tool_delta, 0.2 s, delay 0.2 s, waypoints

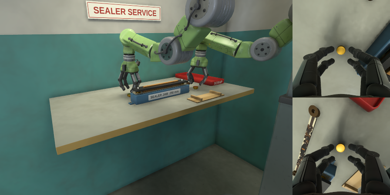R 293 240 989, -5 100 7, 89 8 -45, 35, tips 19 -25 147, 18 26 147, -18 26 147, -18 -26 147. L -98 238 885, -6 100 7, 84 8 -53, 35, tips 19 26 146, 18 -26 147, -18 -26 146, -18 26 147. Base. Camera 288, -1 32 95, 100 4 0

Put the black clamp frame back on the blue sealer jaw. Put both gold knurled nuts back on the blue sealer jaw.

R503496525491496500490t500504499i500494500m500493500r500507500 L501497526490497500488t500494500i500507500m500507500r500494500 B500500500
